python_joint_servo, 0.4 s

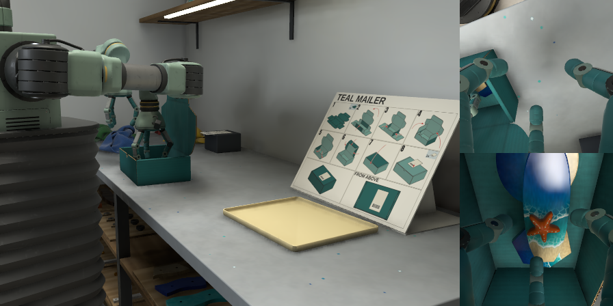R joints 87 0 -91 83 -128 107 97, 475 86 54, 0 -1 -100, -67 74 0, 70, tips 0 -38 146, 43 24 146, -35 21 147. L joints 87 53 -74 104 -135 129 91, 485 299 148, 0 0 -100, 6 100 0, 71, tips 0 44 147, 38 -22 147, -37 -22 147. Torso joints 362. Base. Camera -320 -1166 330, 66 73 -18, 74 -67 0
right.servo_j([1.512, 0.001, -1.596, 1.444, -2.226, 1.870, 1.689])
right.gripper.move(0.070)
right.move_thumb(0.000, -0.038, 0.146)
right.move_index(0.043, 0.024, 0.146)
right.move_middle(-0.035, 0.021, 0.147)
left.servo_j([1.526, 0.918, -1.300, 1.813, -2.360, 2.257, 1.587])
left.gripper.move(0.071)
left.move_thumb(0.000, 0.044, 0.147)
left.move_index(0.038, -0.022, 0.147)
left.move_middle(-0.037, -0.022, 0.147)
torso.move(0.362)
base.move(0.000, 0.000, 0.000)

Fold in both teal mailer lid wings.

right.servo_j([1.636, 0.149, -1.517, 1.710, -2.162, 1.991, 1.806])
right.gripper.move(0.061)
right.move_index(0.034, 0.020, 0.146)
right.move_middle(-0.033, 0.020, 0.147)
left.servo_j([1.526, 0.917, -1.300, 1.814, -2.360, 2.258, 1.589])
left.move_index(0.039, -0.022, 0.147)
left.move_middle(-0.038, -0.022, 0.147)
